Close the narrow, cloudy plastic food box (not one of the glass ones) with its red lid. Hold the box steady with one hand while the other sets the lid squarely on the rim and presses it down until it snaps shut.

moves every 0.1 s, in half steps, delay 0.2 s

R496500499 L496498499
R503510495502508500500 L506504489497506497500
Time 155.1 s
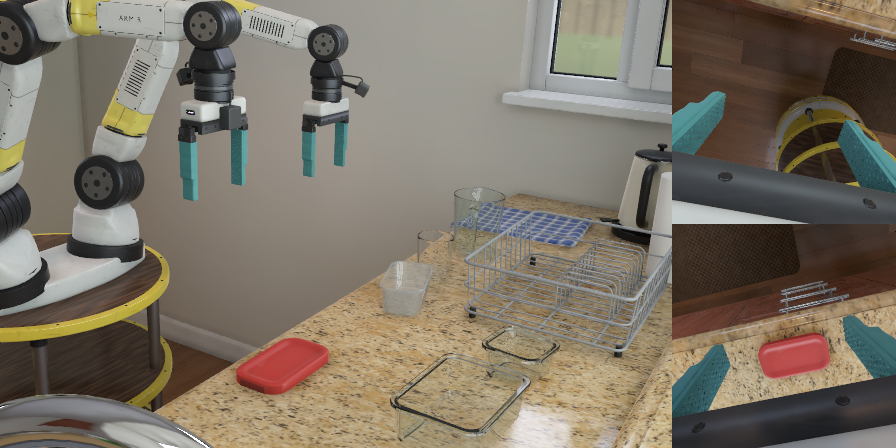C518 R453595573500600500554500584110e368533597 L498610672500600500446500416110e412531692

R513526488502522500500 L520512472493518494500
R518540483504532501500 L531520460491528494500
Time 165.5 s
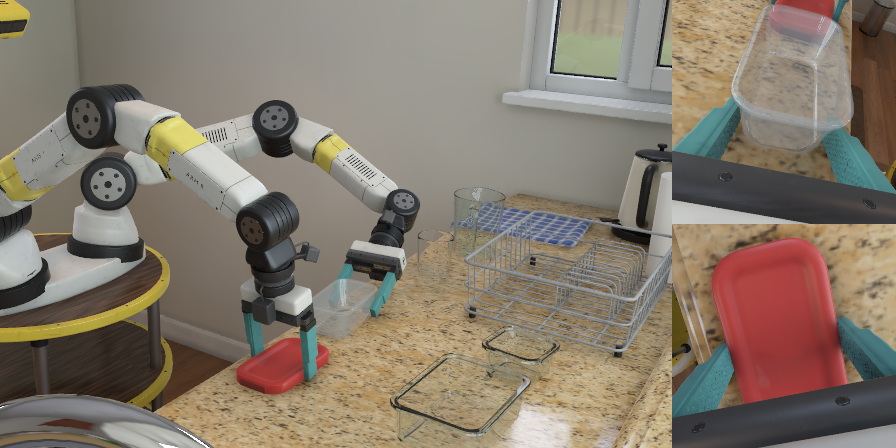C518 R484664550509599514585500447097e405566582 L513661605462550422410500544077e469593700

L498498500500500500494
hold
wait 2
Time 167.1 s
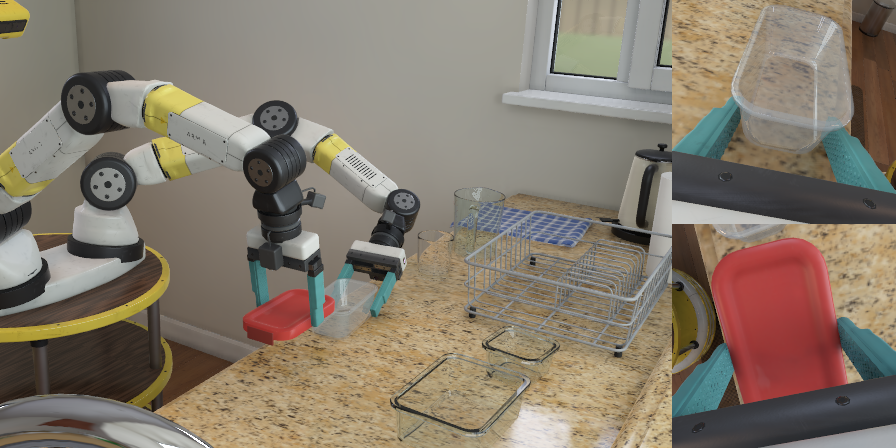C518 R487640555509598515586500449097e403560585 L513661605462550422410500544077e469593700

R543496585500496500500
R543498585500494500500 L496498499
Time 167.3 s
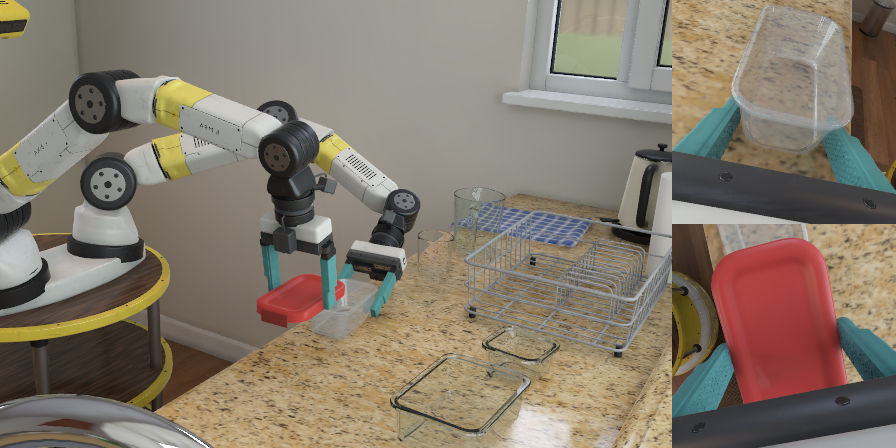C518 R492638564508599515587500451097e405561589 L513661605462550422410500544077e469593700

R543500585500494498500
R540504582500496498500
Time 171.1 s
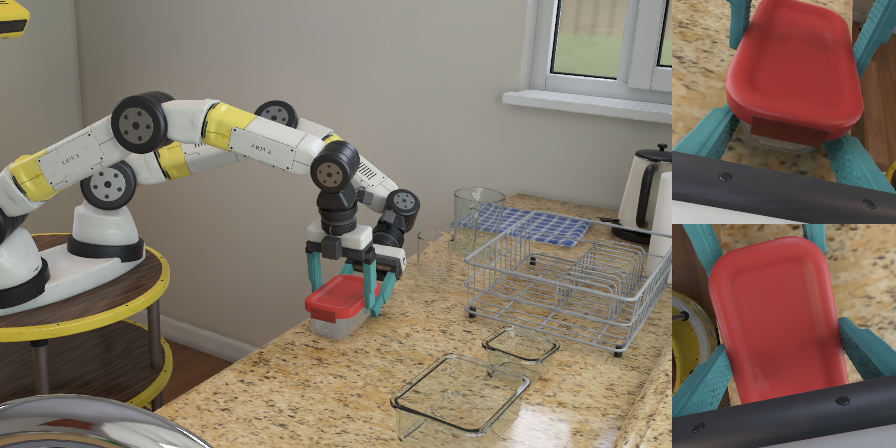C518 R509653595508598515590499457097e417572604 L513661605462550422410500543077e469593700

hold
hold
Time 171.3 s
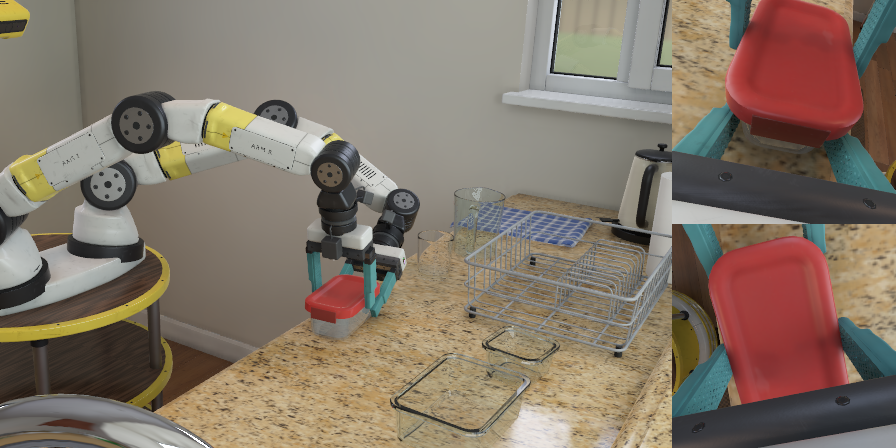C518 R509653595508598515590499457097e417572604 L513661605463550422410500543077e468592700

hold
R494494499 L498496502
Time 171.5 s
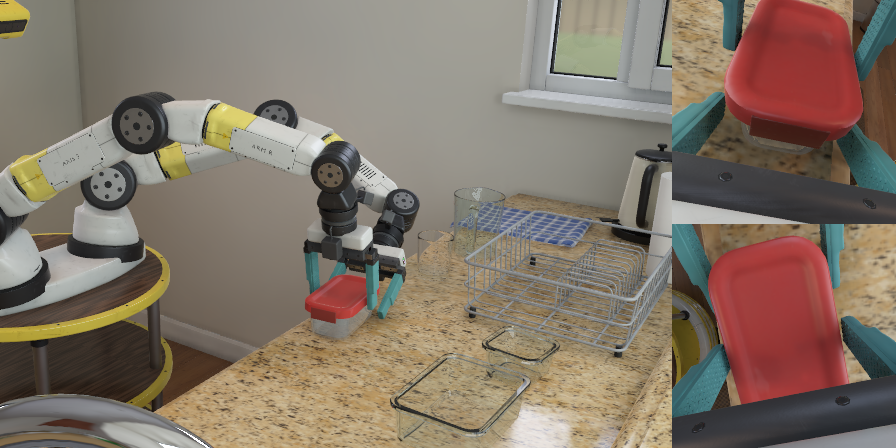C518 R509653595508598515590500457110e418572604 L513662605463550422410500543110e468592700

R494474499 L501488506
R494450499 L503476513
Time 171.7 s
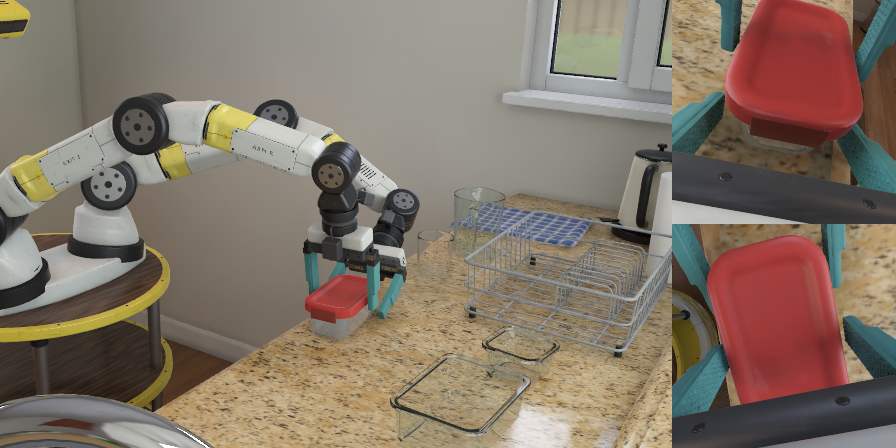C518 R509653595508599515590500457110e418573604 L513661605463550422410500543110e468592700

R484426499 L506460522
R470414496 L509448526
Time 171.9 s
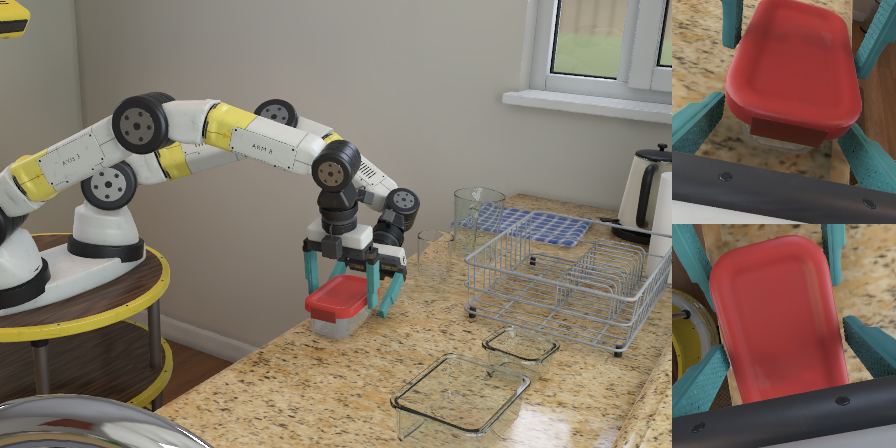C518 R508651595507599515590500457110e417572604 L513661606463550422410500543110e468592700

R454414494 L511438533
R444422492 L514430538
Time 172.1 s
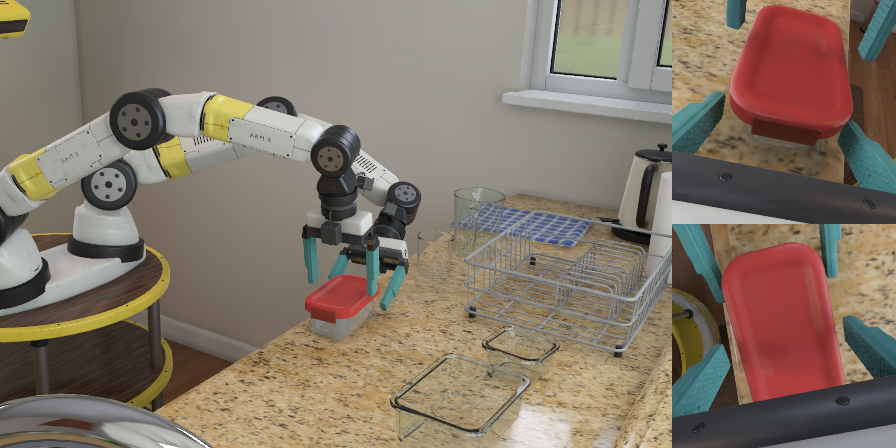C518 R507643595508599515590500457110e416569604 L515657608463550422410500543110e467590701

R442434492 L516424538
R450450493 L513426535
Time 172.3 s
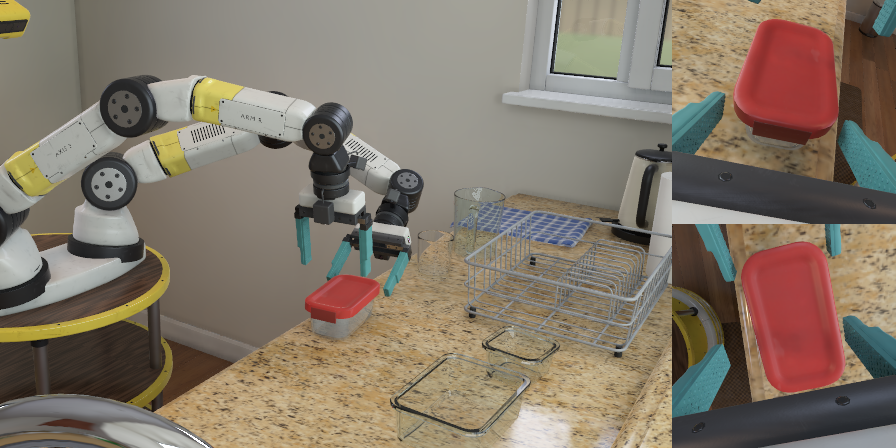C518 R503634594508599515590500457110e411563604 L516650612463550422410501543110e466587702

R470472496 L510436529
L508450522
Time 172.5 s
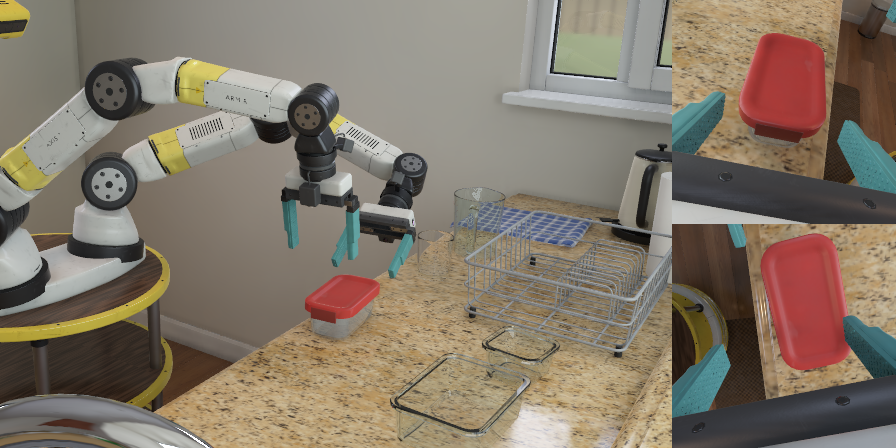C518 R497627594508599515590499457110e405556604 L518642616463550422410501543110e465585703

L504472511
L498490502
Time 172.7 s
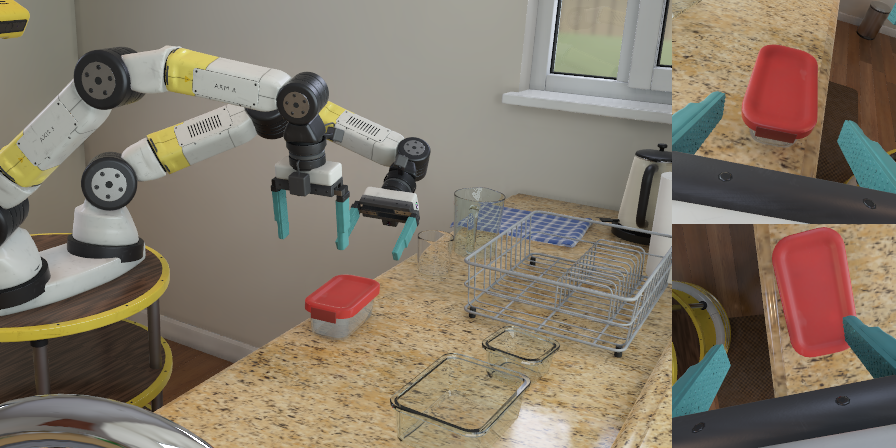C518 R494623593508598515590499457110e402553604 L520636619463550422410500543110e464583703

R496498499
hold
